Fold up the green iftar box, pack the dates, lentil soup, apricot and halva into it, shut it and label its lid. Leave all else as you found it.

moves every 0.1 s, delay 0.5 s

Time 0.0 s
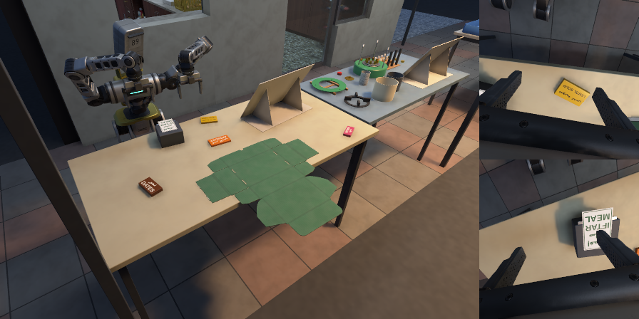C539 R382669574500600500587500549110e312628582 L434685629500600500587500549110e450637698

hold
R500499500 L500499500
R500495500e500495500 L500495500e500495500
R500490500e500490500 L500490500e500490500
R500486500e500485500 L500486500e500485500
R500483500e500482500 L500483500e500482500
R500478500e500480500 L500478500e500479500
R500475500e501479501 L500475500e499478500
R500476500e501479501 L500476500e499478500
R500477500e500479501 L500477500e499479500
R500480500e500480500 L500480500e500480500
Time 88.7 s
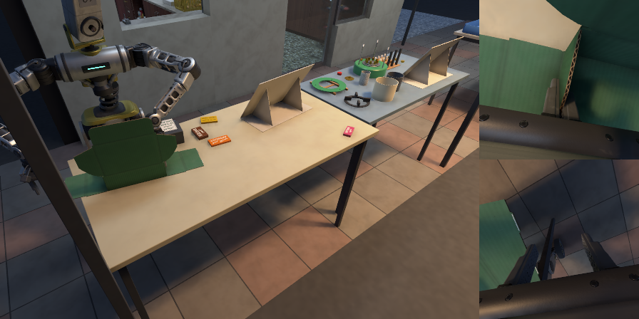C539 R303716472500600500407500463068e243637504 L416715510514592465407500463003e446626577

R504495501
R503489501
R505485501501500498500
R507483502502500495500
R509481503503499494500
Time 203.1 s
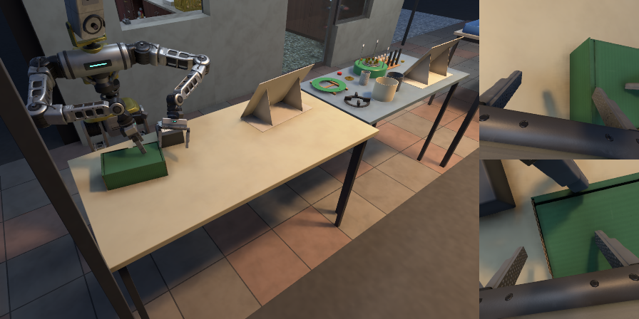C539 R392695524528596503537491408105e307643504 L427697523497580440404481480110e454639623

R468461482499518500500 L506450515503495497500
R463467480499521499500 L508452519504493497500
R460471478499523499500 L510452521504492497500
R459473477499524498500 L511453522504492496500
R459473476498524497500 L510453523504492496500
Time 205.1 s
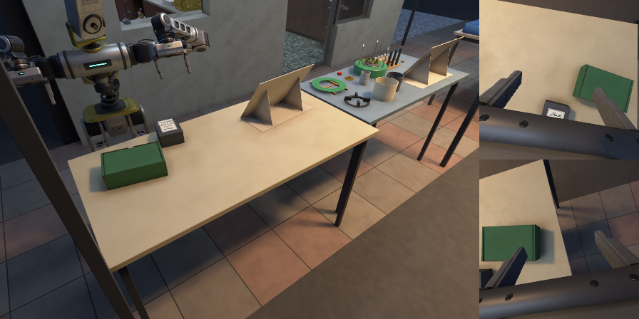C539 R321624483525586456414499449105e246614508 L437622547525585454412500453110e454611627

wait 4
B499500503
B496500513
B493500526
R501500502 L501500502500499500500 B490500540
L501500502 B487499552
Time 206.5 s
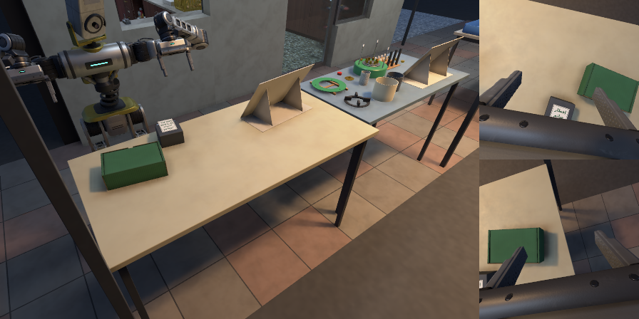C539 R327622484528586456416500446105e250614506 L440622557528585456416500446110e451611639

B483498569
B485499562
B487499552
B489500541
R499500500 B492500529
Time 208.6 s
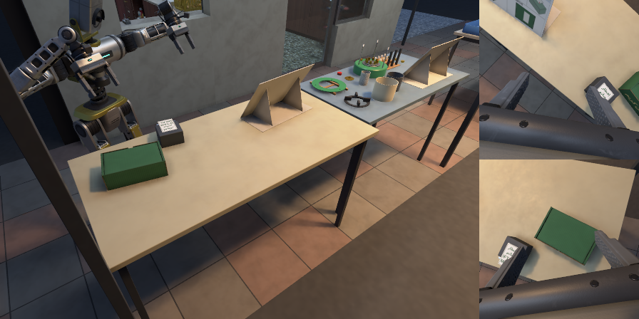C539 R375622513546585475453500412105e298614495 L437626631544585472454495411074e409612709

L479548472481491515500
L474545474481491517500
L468542476482491519500e498515501
L463539479483491521500
L460536481485492522500
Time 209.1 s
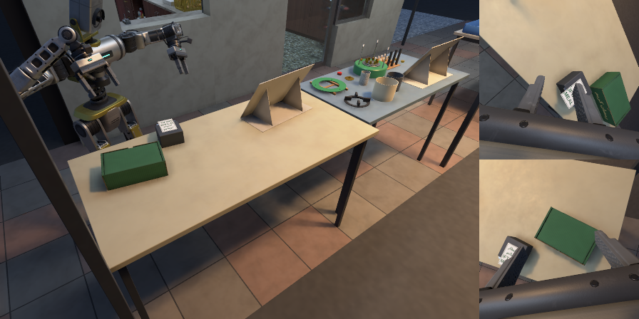C539 R375622513546585475453500412105e298614495 L430652617531580449470458415045e406622715

L461536478487494521500
L466536474489496518500
L478530474493498512500
L490522477497499506500
L498511487
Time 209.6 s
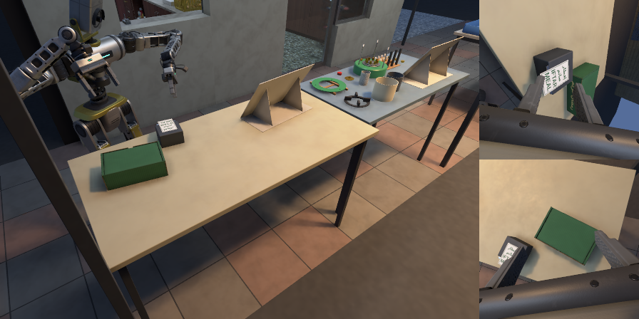C539 R375622513546586475453500412105e298614495 L414675604516568428504427432045e404632715

L500504496
hold
hold
hold
hold
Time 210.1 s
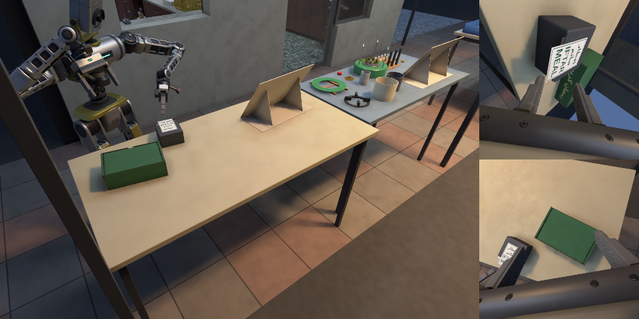C539 R375622513546585475453500412105e298614495 L401691591505559419526421444045e406648707

hold
L501500500
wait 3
L506512490
L511522481500501500500e508509479
L509519482e507507481
L506510489500501500485e504504489
hold
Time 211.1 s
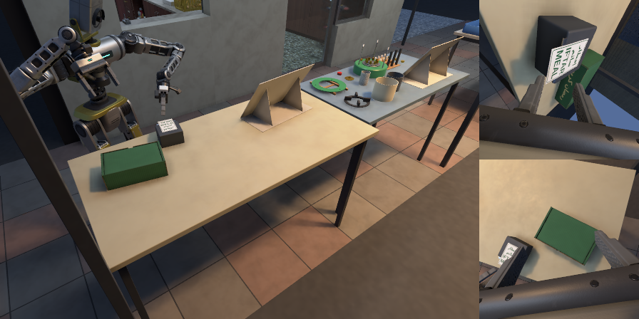C539 R375622513546585475453500412105e298614495 L402691591505559420526421444045e407649706

L501499500500500500481
L500497500
L499496501500500500485
L499497502
L498501505
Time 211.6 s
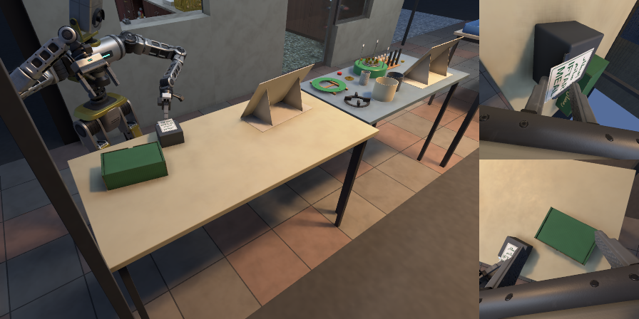C539 R375622514546585475453500412105e298614495 L405699584503559420525422443030e409652699

hold
hold
hold
L500494500
L500487499
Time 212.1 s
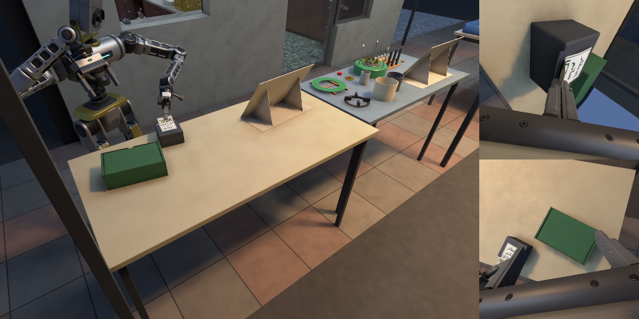C539 R375622513546586475453500412105e298614495 L405697584504559419525421444000e410652699

L501480497
L502475494
L504470490
L505467488e510485489
L504465490e510483491
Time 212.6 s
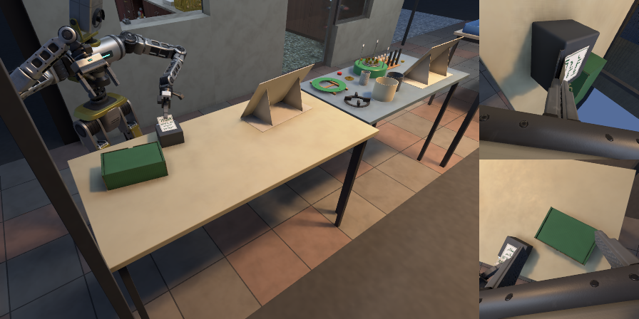C539 R375622513546586475453500412105e298614495 L405695584503559419525422443000e409651700

L503468493e508484493
L501481497
L500493499
hold
hold
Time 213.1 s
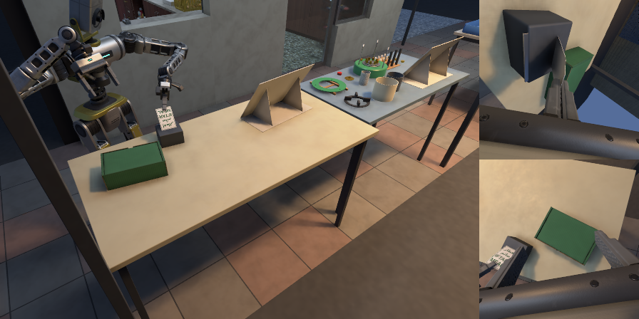C539 R375622513546585475453500412105e298614495 L407680580504559420525422443000e413645696

hold
hold
L500501500
hold
hold
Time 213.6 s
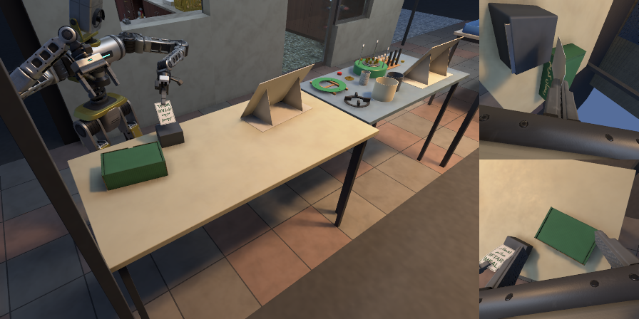C539 R375622513546585475453500412105e298614495 L408673579503559420525422443000e415641695

hold
R499508495503503501460 L495499488
R498516490506506503460 L490498476
R496525483508510505460 L486497464
R495530480509512506464 L483497456500500500500e508508450
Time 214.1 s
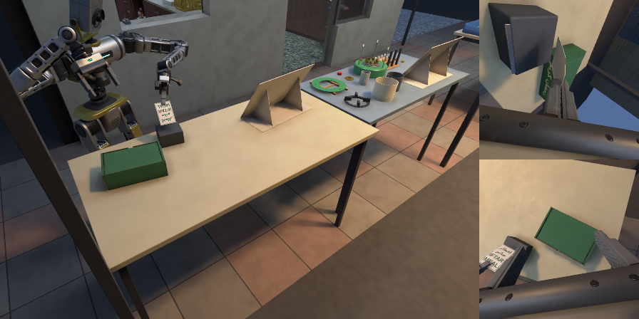C539 R375622513546585475453500412105e298614495 L408673579503559420525422443000e415641695

R495533479510513507500 L480496453e505506445
R495533479510514507500 L480496452500501500500e500505445
R496532480509514507500 L480496452e496504447
R496532480508514507500 L481496453e493502449
R495532479508514508500 L481496453e490500450
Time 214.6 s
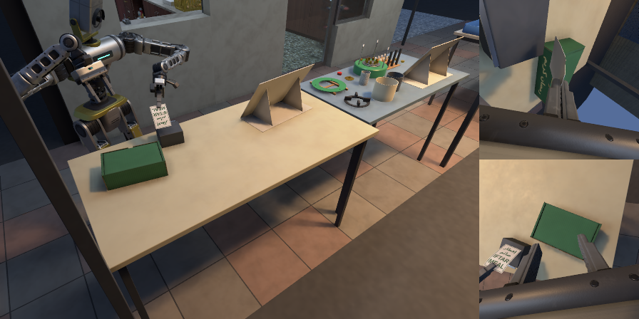C539 R374630508538590479443505418042e296616495 L403672567503559420525422443000e418644684

R494532479507514508500 L480495453500501500500e486498451
R495532480507514508500 L480496453e483496453
R496532481506513508500 L481497453e479495454
R496534483505512507500 L481501453e476496457
R497534486503510506500 L482505456
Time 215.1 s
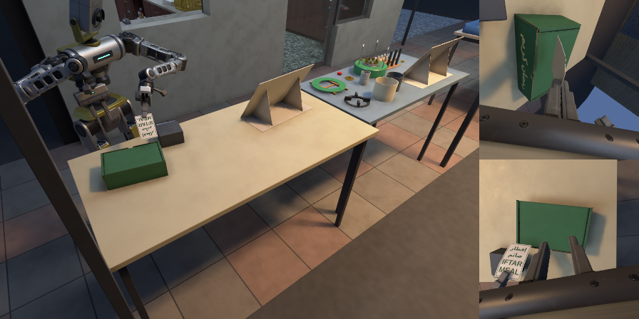C539 R372648497521597488423508437031e294621495 L393670540502560420525422443000e418647654

R498529491502506504500 L487513468499501499500
R499521496501503502500 L492518481
R500511499 L497513492500500500500
hold
R500500500
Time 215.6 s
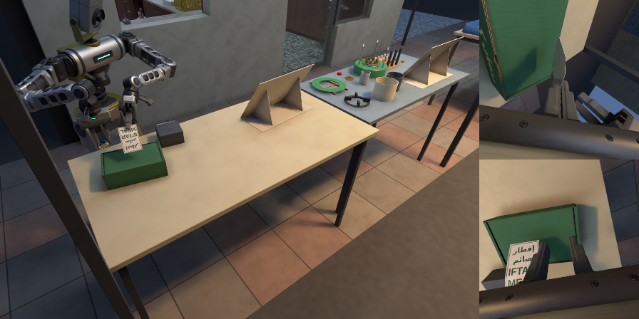C539 R369667486504600496409502458031e296625495 L382669514501560420524422442000e408644628

hold
hold
hold
hold
R500499500
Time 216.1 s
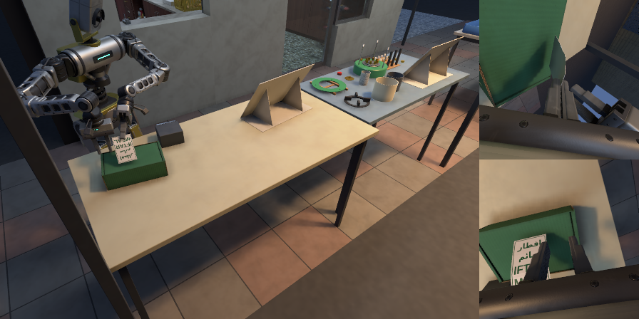C539 R369674485501600497407500462031e298628495 L379675507501560420523422442000e400646619

hold
hold
hold
R511506506 L501512500
R523512512 L501523500
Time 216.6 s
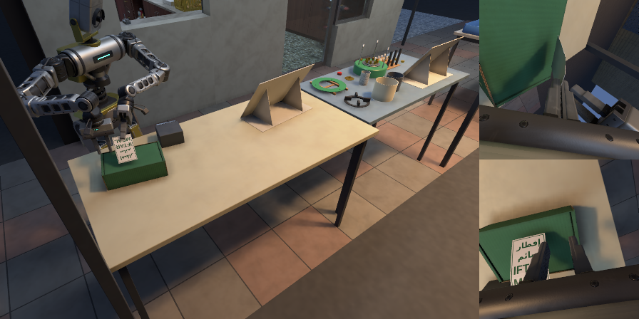C539 R369674485501600497407500462031e297628495 L379675507501560420523422442000e401646620

R528518515 L500524503
R526522515 L497520506
R521525513 L496518507e501508506
R516526509 L497519506
R509527506 L499518505
R504525503 L498517505
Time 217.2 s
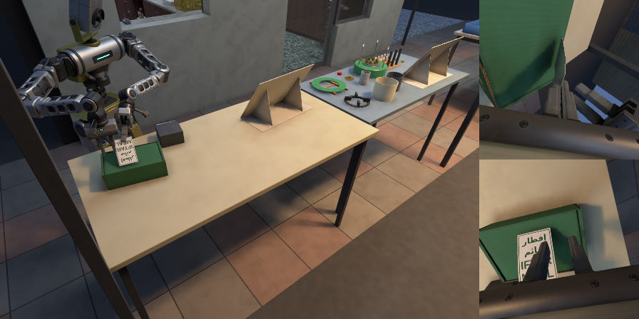C539 R374677487501600498407500462031e302629495 L379680507501560420523422442000e400649620

R501520501 L499510503
R501515500 L499504501
R500511500
R500506500 L500499500500500500518
R499505500 L501497497
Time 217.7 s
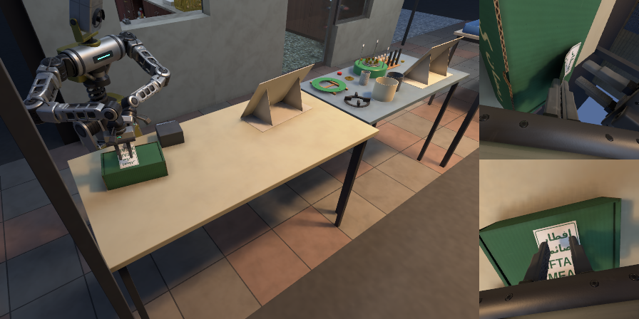C539 R384690493501600497407500462031e311635497 L378690510501559420524422442000e399655623

L501494496
hold
L499498500
L497500508
L495500517
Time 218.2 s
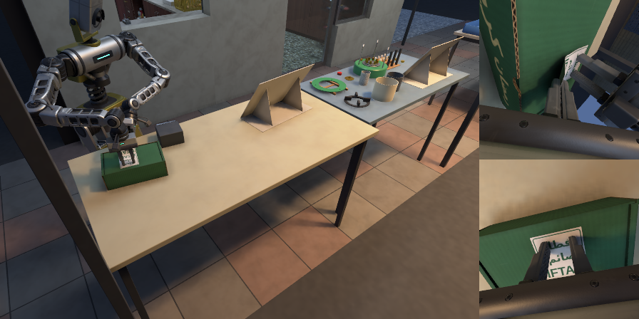C539 R384697494501600497407500462031e312637498 L378693511501559419523422443002e399657624

L493498521
L492496520e509503514
L495498512
hold
hold
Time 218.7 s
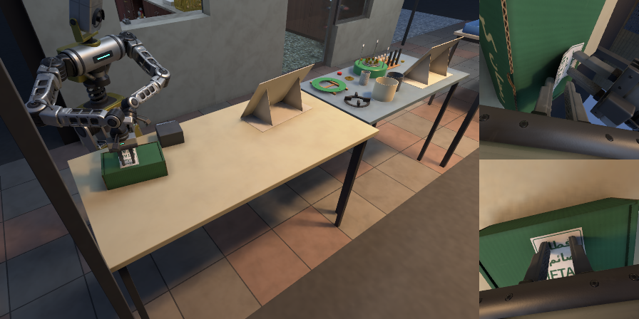C539 R384697494501600497407500462031e312637498 L377691511501559420523422442018e399656624

hold
hold
hold
R499498499 L496498511500500500522
R499494501 L493493522500500500540
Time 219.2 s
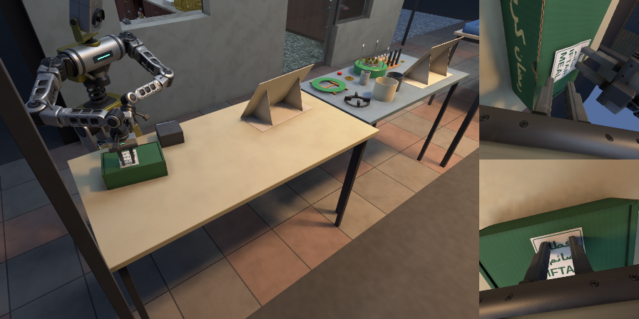C539 R385697494501600497407500462031e312637498 L374690519502559420523422443018e402658630

R497493509 L500477522500500500540
R495497515 L510464518500500500513e518480512
R496505511 L516467515
R498511504 L517477514
R499509501 L517483514
R499503500 L519483514
R499498501 L525485516e514487522
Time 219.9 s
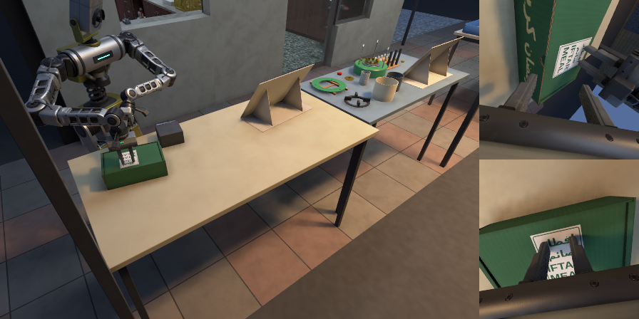C539 R384695495501600497407500462031e311637498 L373685526501559420523422443067e405658634

R499494503 L530486518e515485527
R497493510 L525489516e511488523
R494497516 L517492511
R494506512 L508497506
R497511505 L503499502
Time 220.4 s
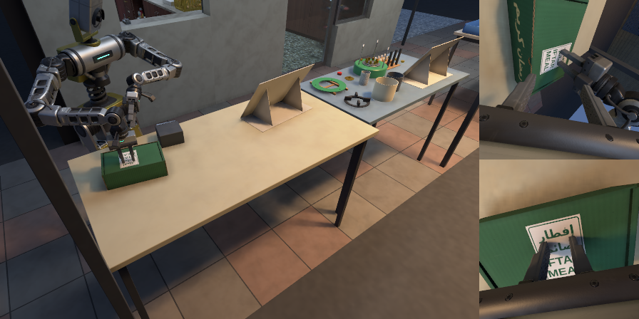C539 R383697498501600497407500462031e310637498 L382672535501559420523422443070e413650643

R500508501
R500503501
R500498501
R499493503
R497493510
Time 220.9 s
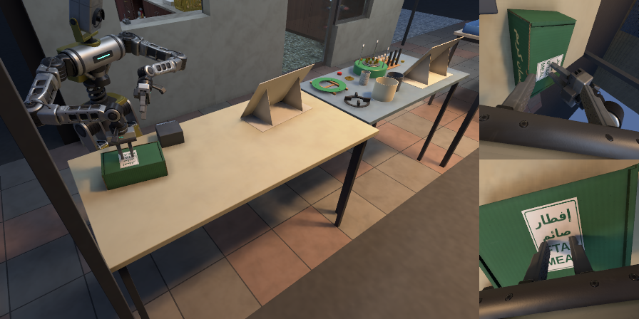C539 R381696503501600497407500462031e308637497 L393666542501559420523422443070e418645653

R494498516 L500500500
R495506512
R498511505
R499508502
R500503501
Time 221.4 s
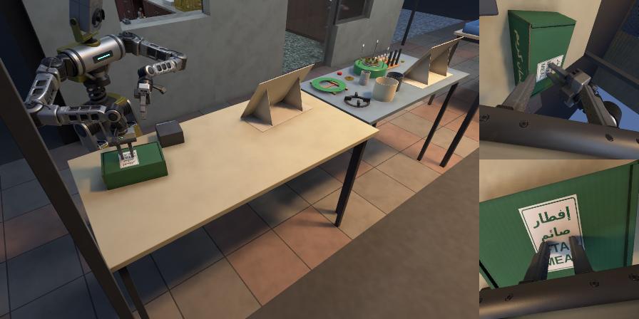C539 R380696504501600497407500462031e308637497 L393667542501559420523422442070e418645653

R500498501
R499493503
R497493510e497494498
R493498516
R495505512
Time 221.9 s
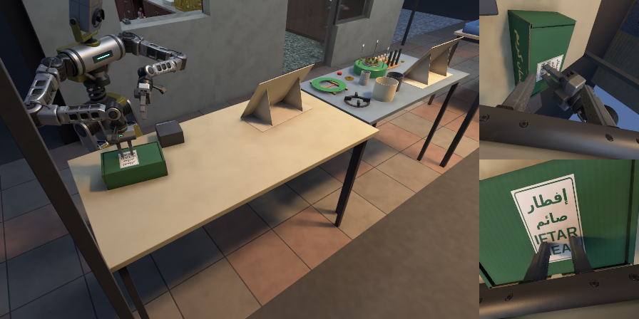C539 R378697509501600497407500462031e307638497 L393666542501559420523422443070e418645653

R498511505
hold
hold
R500498501
R500491501500500500509
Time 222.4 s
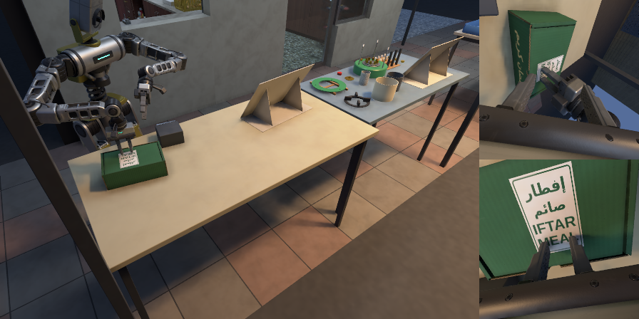C539 R377696513501600497407500462031e306637497 L393667542501559420523422442070e418645653

R500478500
R498468500500500500532
R491461500
R483459500
R478467500
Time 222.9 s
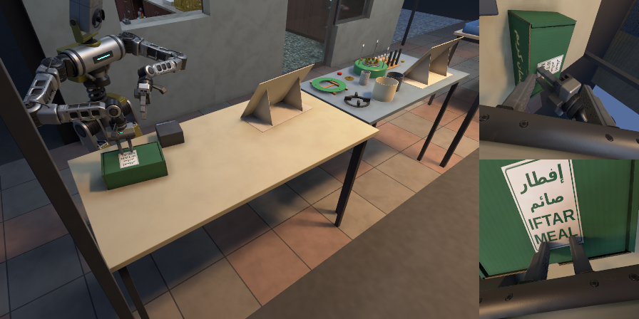C539 R376697514501600497407500462031e306637497 L393667542501559420523422442070e418645653

R477477500
R478483499
R477484498
R471484496
R465485494
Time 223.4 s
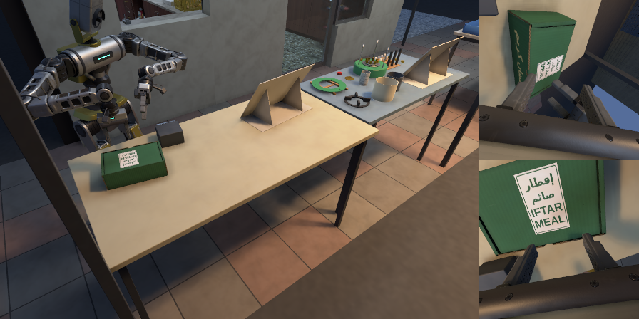C539 R371678514501600497407500462071e302631495 L393667542501559420523422442070e418645653

R470489495
R480493496
R490497498
hold
hold
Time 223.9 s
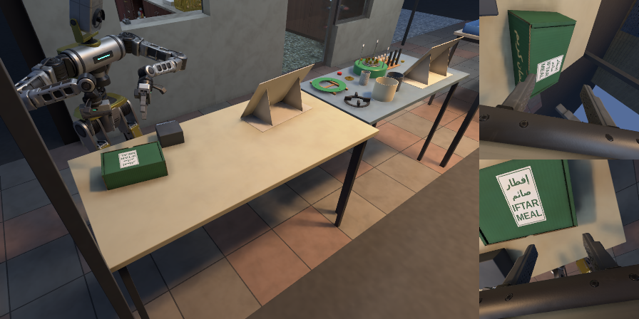C539 R357669513501600497407500462071e289627495 L393667542501559420523422442070e418645653

hold
hold
hold
hold
hold
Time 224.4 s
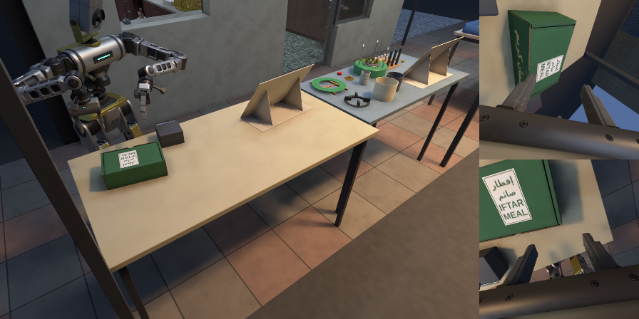C539 R349666511501600497407500462071e279625497 L393667542501559420523422442070e418645653

hold
hold
hold
hold
hold
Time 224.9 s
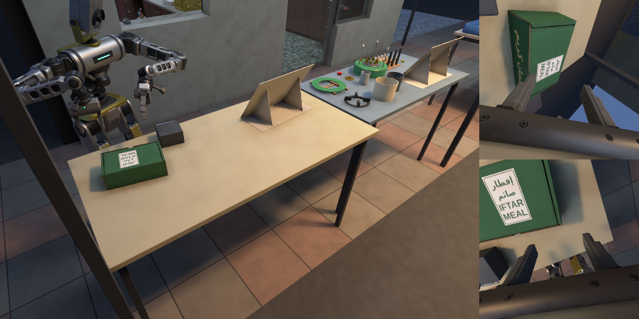C539 R349666511501600497407500462071e279625497 L393667542501559420523422442070e418645653

hold
hold
hold
hold
hold
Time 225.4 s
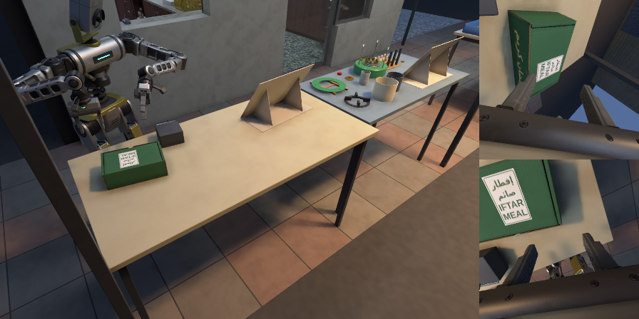C539 R349666511501600497407500462071e279625497 L393667542501559420523422442070e418645653

done
